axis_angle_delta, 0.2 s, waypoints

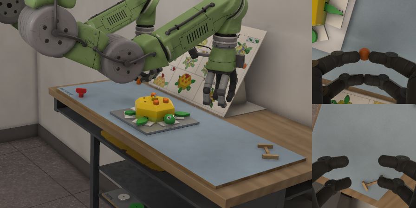R 495 -250 129, 0 0 -100, 84 54 0, 40, tips 19 -28 131, 18 28 131, -18 28 131, -18 -28 131. L 529 154 83, 0 1 -100, -35 94 1, 10, tips 19 13 131, 18 -13 131, -18 -6 128, -18 7 128. Base. Camera -344 -1142 522, 55 77 -31, 82 -57 5

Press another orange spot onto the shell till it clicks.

right position: 0.0 0.0 0.0; rotation: 0.93 -0.36 0.06 0.1; gripper: 4.1; thumb: 0.0 0.0 0.0; index: 0.0 0.1 0.0; middle: 0.0 0.0 0.0; ring: 0.0 0.0 0.0
left position: -0.2 -10.8 2.0; rotation: -0.04 0.00 -1.00 15.9; gripper: 0.0; thumb: 0.0 -0.6 -0.3; index: 0.0 0.9 -0.5; middle: 0.0 0.1 -0.1; ring: 0.0 -0.2 -0.1
base: 0.0 0.0 0.0
